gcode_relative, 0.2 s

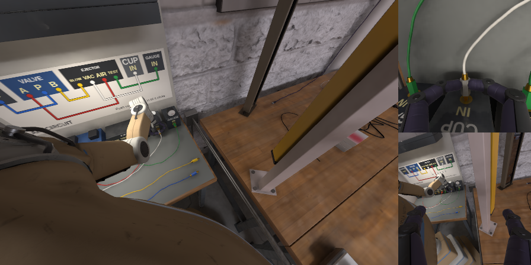R 241 -255 544, 45 78 -44, 76 -59 -27, 126, tips 0 -74 146, 0 74 147. L 426 479 38, 15 -12 -98, -79 58 -19, 8, tips 0 13 130, 0 -11 131. Base. Head 27 51. Camera 81 34 671, 56 29 -78, 45 -89 0

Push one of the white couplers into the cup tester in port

T1 G91 G1 X-0.4 Y-0.4 Z0.0
T2 G91 G1 X5.1 Y7.4 Z-0.4 A0.0 B0.0 C0.0 S0.0
